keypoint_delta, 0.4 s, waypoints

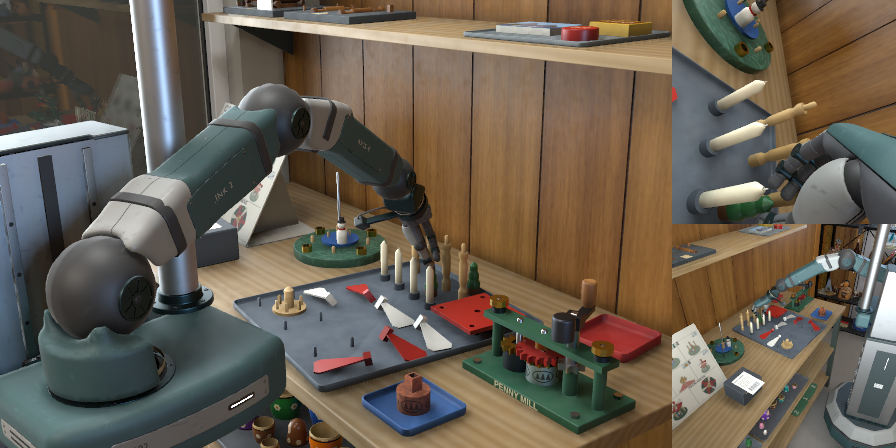R 162 560 1472, 34 94 -2, 18 -5 98, 23, tips 15 28 124, 24 66 126, 6 66 125. Base. Camera 637, -1 31 95, 100 3 0

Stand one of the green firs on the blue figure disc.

R500515499500500497502500505t500499500i500500500m500500500 B500500501
